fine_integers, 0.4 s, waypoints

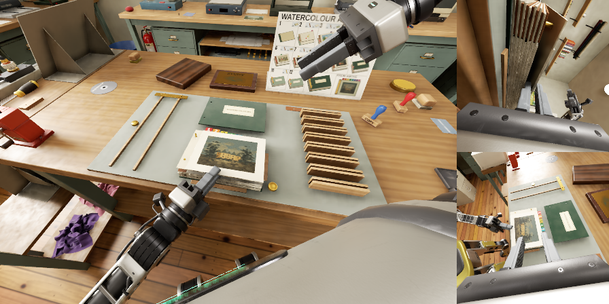R 362 -277 288, 37 61 -71, 86 -51 0, 34. L 329 -70 62, 56 -83 3, 3 6 100, 10. Base. Head -20 52. Camera 111 -26 434, 58 -21 -79, -34 -94 0
36198,-27725,28825,-22584,-12847,-9416,3429,32943,-6977,6153,14727,5014,4224,1010,0,0,0,-3496,9066

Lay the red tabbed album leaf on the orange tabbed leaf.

37529,-28813,27949,-23507,-10800,-8733,3429,31673,-5018,6052,14647,4882,4211,1004,-1,-1,0,-3494,9064
